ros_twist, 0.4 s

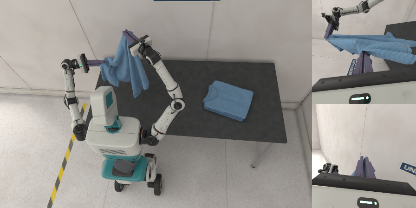R 478 -88 1611, 71 70 -2, 70 -71 0, 7. L 479 123 1344, 10 -99 -2, -28 -2 -96, 4. Base. Camera -527 -461 2553, 50 14 -86, 11 -99 -9

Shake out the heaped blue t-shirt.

right_twist: {linear: {x: 0.012, y: -0.053, z: -0.033}, angular: {x: -0.02, y: 0.03, z: 0.00}}
right_gripper: {position: 0.008}
left_twist: {linear: {x: 0.011, y: 0.029, z: 0.092}, angular: {x: -0.04, y: 0.63, z: 0.26}}
left_gripper: {position: 0.005}
cmd_vel: {linear: {x: 0.000, y: 0.000}, angular: {z: 0.000}}
